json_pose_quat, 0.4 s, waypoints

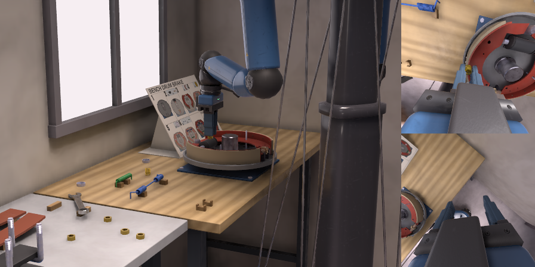R 427 -370 1093, 42 0 -91, 0 -100 0, 69. L 310 223 934, 0 1 -100, 66 -75 -1, 16. Base. Camera -1552 1109 1412, 89 -40 -23, -42 -91 0
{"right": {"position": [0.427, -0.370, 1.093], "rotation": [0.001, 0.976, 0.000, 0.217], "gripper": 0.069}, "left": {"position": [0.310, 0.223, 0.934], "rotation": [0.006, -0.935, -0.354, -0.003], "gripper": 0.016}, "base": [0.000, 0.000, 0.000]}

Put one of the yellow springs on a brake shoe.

{"left": {"position": [0.312, 0.185, 0.917], "rotation": [-0.003, -0.914, -0.406, -0.003], "gripper": 0.000}}
